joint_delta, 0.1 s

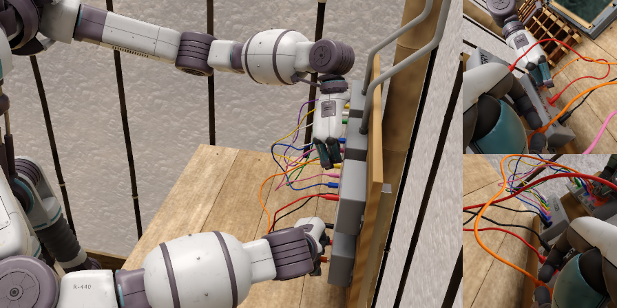R joints 43 45 -38 81 98 -49 -78, 762 -260 114, 42 20 -89, 22 92 31, 0, tips 25 44 133, 27 72 135, 9 56 78. L joints 75 12 -57 65 79 -78 -68, 805 -79 262, 28 5 -96, 25 96 12, 0, tips 25 -43 133, 27 -70 135, 9 -56 79. Torso joints 569. Base. Camera 571 -1038 872, -1 85 -52, 100 2 0

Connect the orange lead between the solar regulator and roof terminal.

R500499500498500498487501t503522486i505480487m500500501 L499500499502497504499501t501481489i504518488m500501501 B500500500
